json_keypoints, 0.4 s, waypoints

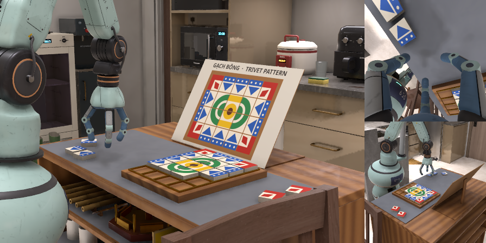R 291 144 77, -5 5 -100, 57 -82 -6, 72, tips 0 -44 146, 39 22 146, -38 22 147. Base. Camera -385 -1038 418, 61 76 -21, 78 -63 0
{"arm": {"points": [296.3, 138.7, 197.1, 264.5, 182.0, 80.3, 317.3, 106.7, 74.3], "thumb": [0.0, -43.8, 146.2], "index": [38.6, 22.1, 146.5], "middle": [-38.1, 22.0, 146.6]}, "base": [0.0, 0.0, 0.000]}

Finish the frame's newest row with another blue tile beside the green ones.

{"arm": {"points": [270.0, 283.0, 186.3, 262.0, 329.5, 66.7, 274.8, 238.0, 65.9], "thumb": [0.0, -44.0, 146.3], "index": [38.7, 22.6, 146.3], "middle": [-38.6, 22.7, 146.9]}}
